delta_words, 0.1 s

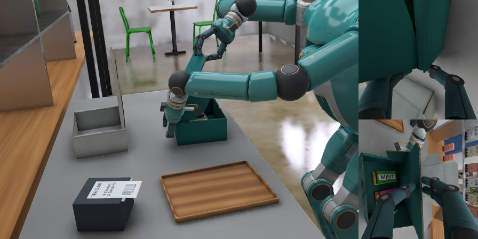R 54 282 1330, -69 59 -42, -62 -78 -6, 11, tips 0 -14 146, 12 13 147, -12 15 146. L -74 498 1238, -23 80 55, -3 56 -83, 24, tips 0 21 146, 12 -20 147, -12 -20 147. Base. Camera 550, -3 35 94, 100 8 0

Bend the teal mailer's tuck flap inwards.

R right 2 down 2 tipleft 1 close 9t500505500i500495500m500496500 L right 0 tipaway 0t500500500i500500500m500500500 B500500500
